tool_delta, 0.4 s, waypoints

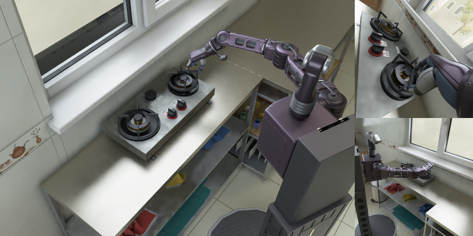R 74 1086 1270, -19 98 -3, -97 -19 -12, 22, tips 13 15 104, 13 62 105, 6 38 53, -9 36 47, -18 35 43. Base. Camera 1232, 0 74 67, 100 0 0

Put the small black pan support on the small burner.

R502499502498499500485t504538485i505463483m500500500r500499501l500500500 B500500500
